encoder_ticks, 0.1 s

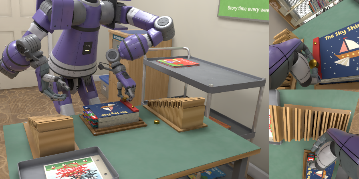R joints 5 36 32 130 67 -99 145, 365 -309 181, 64 65 -42, -30 -30 -91, 28, tips 15 26 125, 21 68 126, 4 69 125, -12 69 121. L joints 106 14 -127 126 -150 89 -47, 356 12 76, 1 1 -100, -100 -9 -1, 11, tips 17 -29 106, 18 -64 108, 7 -45 63, -10 -43 56. Torso joints 457. Base. Camera 1293 -787 538, -70 64 -31, 66 75 4
2103,2455,2410,3532,2809,919,3698,28,15,26,125,21,68,126,4,69,125,-12,69,121,3253,2204,601,3481,345,3065,1517,11,17,-29,106,18,-64,108,7,-45,63,-10,-43,56,457,0,0,2048

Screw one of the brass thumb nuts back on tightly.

2104,2456,2410,3531,2809,920,3697,28,15,26,125,21,69,126,4,68,125,-12,68,121,3248,2203,611,3474,355,3069,1526,8,17,-29,106,18,-63,108,7,-44,63,-10,-43,56,457,0,0,2048
